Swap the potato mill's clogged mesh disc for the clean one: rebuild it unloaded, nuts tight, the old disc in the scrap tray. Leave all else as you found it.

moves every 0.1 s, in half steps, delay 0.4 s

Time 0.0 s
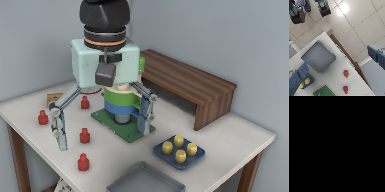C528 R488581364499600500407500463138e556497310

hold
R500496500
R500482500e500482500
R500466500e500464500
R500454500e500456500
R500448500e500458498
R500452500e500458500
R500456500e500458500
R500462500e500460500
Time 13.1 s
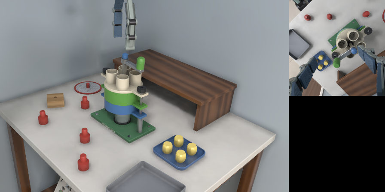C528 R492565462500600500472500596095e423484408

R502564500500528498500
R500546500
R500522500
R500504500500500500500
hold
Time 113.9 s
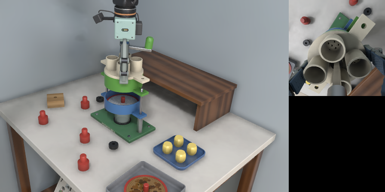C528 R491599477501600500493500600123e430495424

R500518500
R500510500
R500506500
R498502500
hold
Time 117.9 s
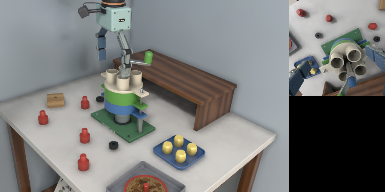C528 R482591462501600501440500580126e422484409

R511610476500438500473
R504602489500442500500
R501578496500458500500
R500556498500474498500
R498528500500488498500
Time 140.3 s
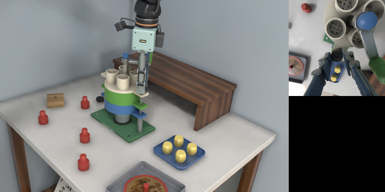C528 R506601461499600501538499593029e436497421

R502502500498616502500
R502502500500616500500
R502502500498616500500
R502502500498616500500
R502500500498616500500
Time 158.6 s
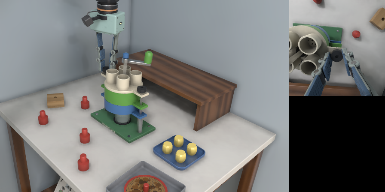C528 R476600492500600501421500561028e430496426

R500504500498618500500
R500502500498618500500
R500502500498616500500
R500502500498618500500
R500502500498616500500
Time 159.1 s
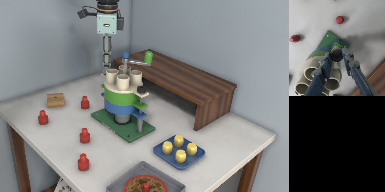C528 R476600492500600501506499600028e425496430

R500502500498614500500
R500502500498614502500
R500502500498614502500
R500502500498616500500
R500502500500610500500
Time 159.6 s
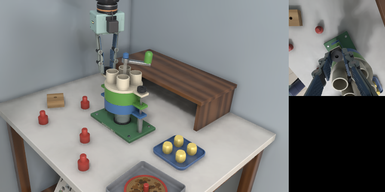C528 R476600492500600501592499540028e419497434

R500502500500568500500
R500502500498522500500
hold
R500502500500500500500
hold
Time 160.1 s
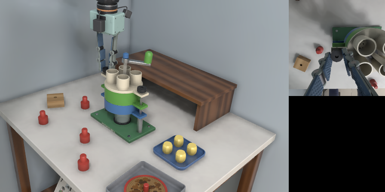C528 R476601492500600501579500439028e413500440

R500502500500500500512
hold
hold
hold
R500500500500492500500
R502500500500452500500
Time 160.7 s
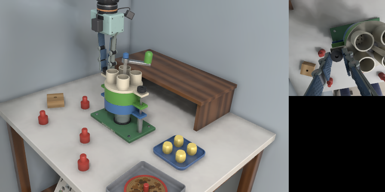C528 R476601492500600500573500432030e412500440

R502498500500408500500
R500498500500388500500
R500500500500386500500
R500502500500384502500
R500500500500384502500
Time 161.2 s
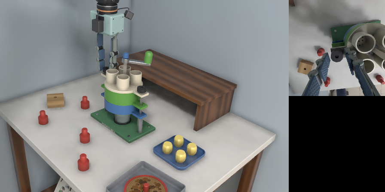C528 R476601492500600500582500443040e413500440

R500500500502384500500
R500500500502386500500
R500500500500386500500
R500500502500384502500
R500500500500384502500
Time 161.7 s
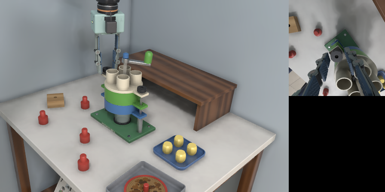C528 R476601492500600500589500545040e419498435

R500500500502384500500
R500500500502386500500
R500500500500384500500
R500500500500386500500
R500500500500386502500
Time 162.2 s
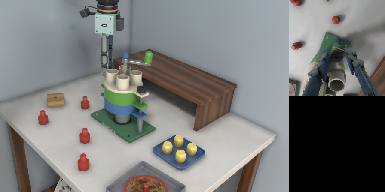C528 R476601493500600500502500600040e425497430

R500500500500386502500
R500500500500386500500
R500500500502386500500
R500500500502384500500
R500502500500384500500
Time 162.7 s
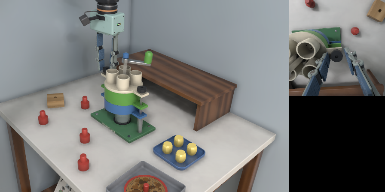C528 R476601492500600500408500539040e432497425

R500500500500384500500
R500500500500384500500
R500500500500386500500
R500500500500386502500
R500500500500386502500
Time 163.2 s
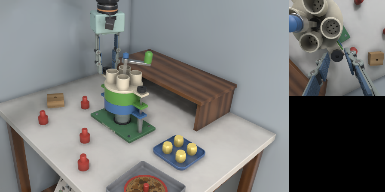C528 R476601493500600500415500447040e437498421

R500500500502384500500e533514480
R500500500502384500500
R500500500500384500500
R500500502500392500475
R500500500500432500500
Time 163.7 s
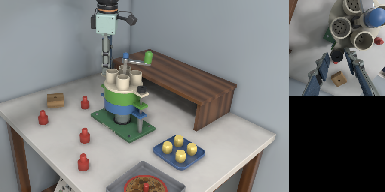C528 R476601493500600500508500400040e444500417

hold
hold
hold
hold
hold
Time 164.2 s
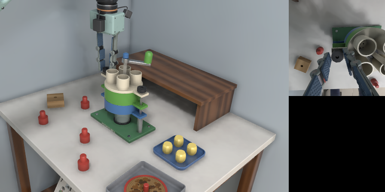C528 R476601493500600500585500447030e451504413

hold
R500502500500548500500
R500502500500596500500
R498502500500612500500
R498502500500614500500
R498502502500616500500
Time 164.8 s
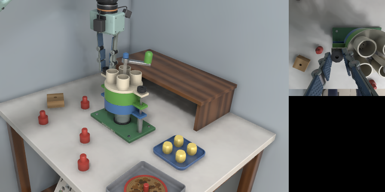C528 R476601493500600500583500445029e450503414

R498502502500618500500
R498502502500614500500
R498502502498616500500
R497502503498616500500
R499502504500616500500
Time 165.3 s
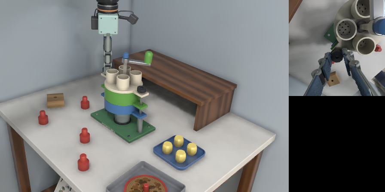C528 R476601492500600500503500400029e444500417

R499502504500614500500
R499502504500616500500
R499502504498616500500
R499502504498616500500
R501502504500614500500
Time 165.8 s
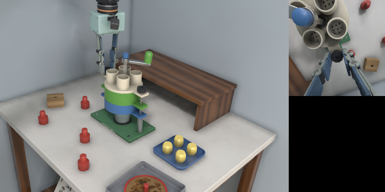C528 R476601492500600500409500460029e436497422

R501502504500614498500
R501502504500614498500
R502502502500616498500
R502502502498616498500
R502502502498616498500
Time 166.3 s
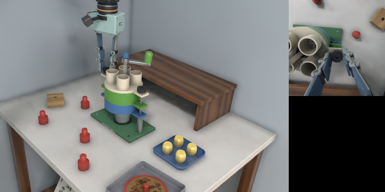C528 R476601492499600500415500553029e431497426

R502502502498614498500
R502502502498616498500
R502500500498614500500
R502500500498616500500
R502500500498616500500
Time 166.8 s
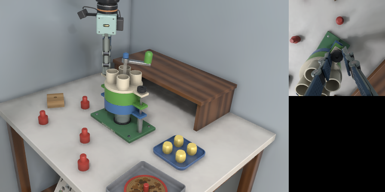C528 R476601492499600500507500600029e425497430

R502500500498616500500
R502500500498616500500
R502500500498616500500
R500500500498614500500
R500500500498608500500
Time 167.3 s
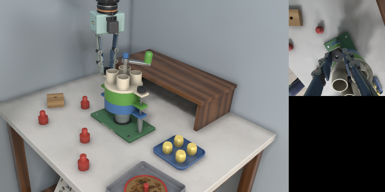C528 R476601493500600501591500541029e419497435

R500500500500566500500
R500500500500522500500
hold
R500500500500500500500
R500500500500500500511
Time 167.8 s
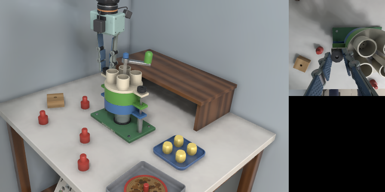C528 R476601493500600500580500440029e413500440

hold
hold
hold
R500500500500492500500
R500500500500452500500
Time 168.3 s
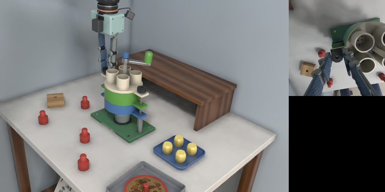C528 R476601493500600500573500432031e412500441

R500500500500410500500
R500500500500390500500
R500500500500386500500
R500500500500384502500
R500500500500384502500
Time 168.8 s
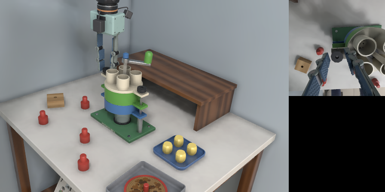C528 R476601493500600500588500452040e413500440

R500500500502384500500
R498500500502384500500
R500500500500386500500
R500500500500384502500
R500500500500386502500
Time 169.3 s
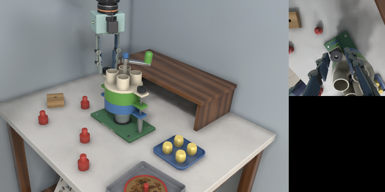C528 R476601493500600500584500554040e419498435

R500500500502386500500
R500500500502386500500
R500500500500384500500
R500500500500384500500
R500500500500386502500
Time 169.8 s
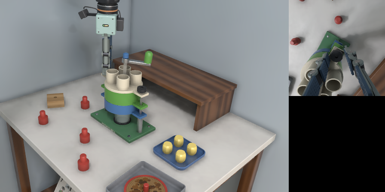C528 R476601493500600500481500598040e426497429

R500500500500384502500
R500502500500386500500
R500500500502384500500
R500500500502386500500
R500502500500386500500
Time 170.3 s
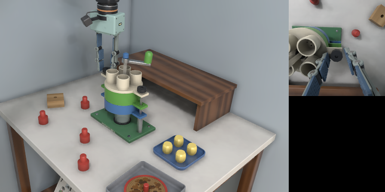C528 R476601493500600500408500539040e431497426

R500502500500384500500
R500500500500386500500
R500498500500386500500e531510480
R500500500500384502500
R502502500500386502500
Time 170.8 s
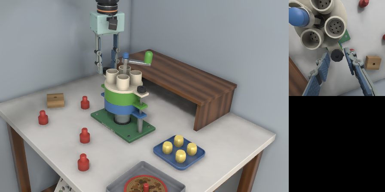C528 R476601493500600500430500429040e439498421

R500500500502386500500
R498500500502384500500
R500500498502384500500
R500502500500392500475
R500500500500432500500
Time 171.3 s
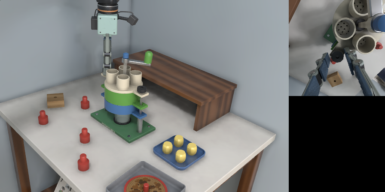C528 R476601493500600500518500402040e445501417

hold
hold
R500500502500500500500
hold
hold
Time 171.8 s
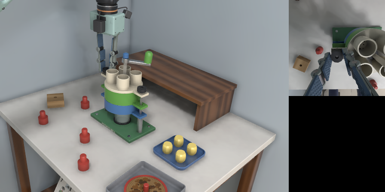C528 R476601493500600500586500448030e451504413

hold
R500500500500548500500
R500500500500596500500
R500500500500614500500
R500500502500614500500
R500500502498616500500
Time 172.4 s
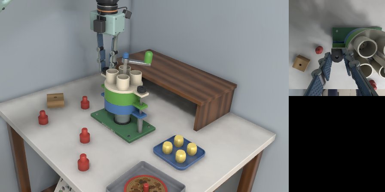C528 R476601493500600500578500437029e450503413

R500500502498616500500
R500500502498616500500
R500500502498614500500
R500500502498616500500
R499500504498616500500
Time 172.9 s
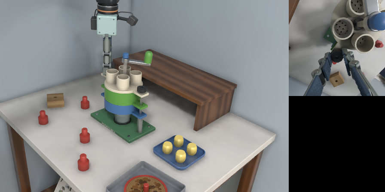C528 R476601492500600500492500400029e444500417

R499500504498616500500
R499500504498614500500
R499500504500616500500
R499500504500616500500
R501500504500614500500
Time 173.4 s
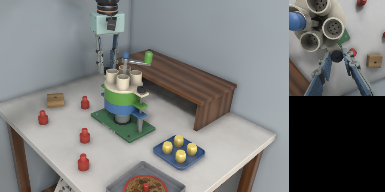C528 R476601492500600500409500460029e437498421

R502500502500616500500
R502500502500614498500
R502500502498616498500
R502500502498614498500
R502500502498616498500
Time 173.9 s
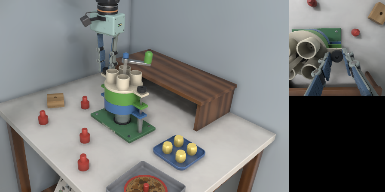C528 R476601492499600500421500562029e431497426

R502500502498614498500
R502500502498614500500
R502500502498614500500
R502500500498614500500
R502500500498616500500
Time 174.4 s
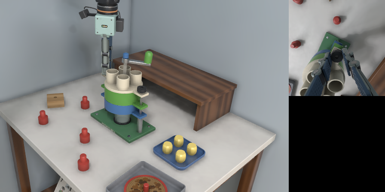C528 R476601492500600501518499598029e425496430

R502500500498614500500
R502498500498614500500
R502498500498616500500
R500498500498616500500
R500498500498608500500
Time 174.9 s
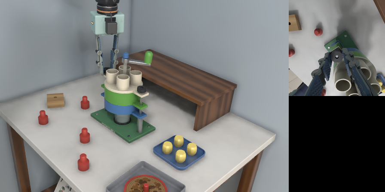C528 R476601493500600501598500520029e418498436

R500498500500566500500
R500498500500524500500
hold
hold
R500498502500500500511
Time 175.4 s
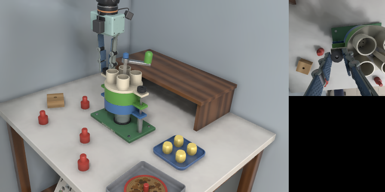C528 R476601493500600500574500433029e412500441

hold
hold
hold
R500502498500492500500
R500502498500452500500
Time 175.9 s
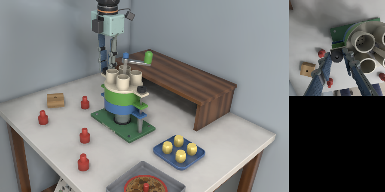C528 R476601493500600501573501432040e412500441

R500500498500408500500
R500500500500388500500
R500500500500384500500
R500500500500386500500
R500500500500386502500
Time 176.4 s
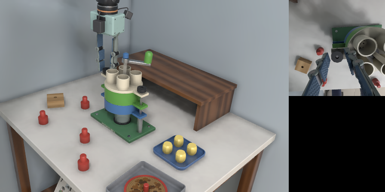C528 R476601493500600500587500451040e413500440

R500500500500384502500
R500500500502384500500
R498500500502386500500
R500500500500384502500
R500500500500384502500
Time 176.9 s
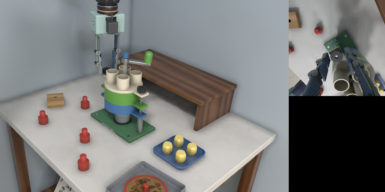C528 R476601493500600500584500554040e419498435

R500500500500386500500
R500500500502386500500
R500500500502386502500
R500500498500386500500
R500500500500386500500
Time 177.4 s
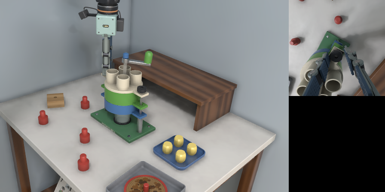C528 R476601493500600500491500600040e425497430

R500500502500384500500
R500500500500384500500
R500500500500386502500
R500500500500386502500
R500502500502386500500
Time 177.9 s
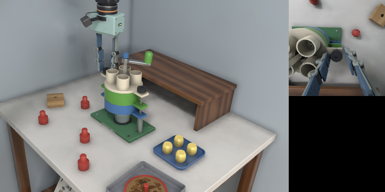C528 R476601493500600500408500539040e431497426

R498500500502384500500
R500500500500384500500
R502500500500386500500
R500500500500386502500e531514480
R500500500500384502500
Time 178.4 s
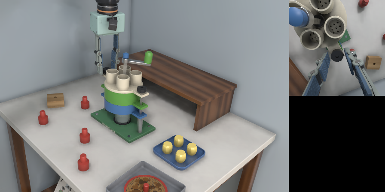C528 R476601493500600500422500437040e437498421

R500502500502386500500
R500502500502386500500
R500500500500384500500
R500500500500394500475
R500500500500434500500
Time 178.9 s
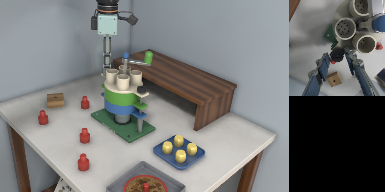C528 R476601493500600500519500402040e445501417

hold
R500500502500496500500
hold
hold
hold
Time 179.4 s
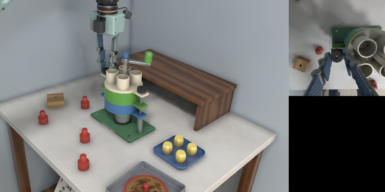C528 R476601493500600500586500448029e451504413

R500500500
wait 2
R500500500500546500500
R500500500500592500500
R500500500500610500500
R500500502500610500500
R498500502500610500500
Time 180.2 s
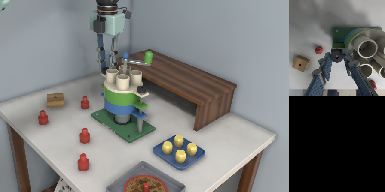C528 R476601493500600500584500445028e451504413

R498500502500612500500
R498500502500610500500
R498500502498608500500
R500500502498608500500
R499500504498610500500
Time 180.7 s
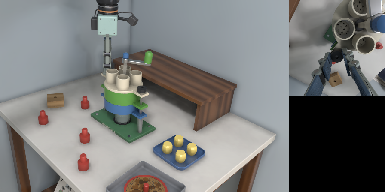C528 R476601492500600500496500400028e445501417

R499500504498610500500
R499500504498608500500
R499500504500612500500
R499500504500612498500
R499500504500610498500
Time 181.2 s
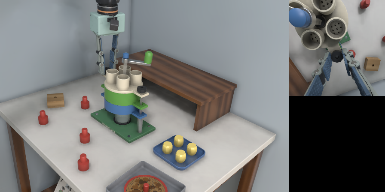C528 R476601492500600500413500451028e438498421

R501500504500608498500
R501500504498608498500
R501500504498610498500
R502500502498610498500
R502500502498610498500
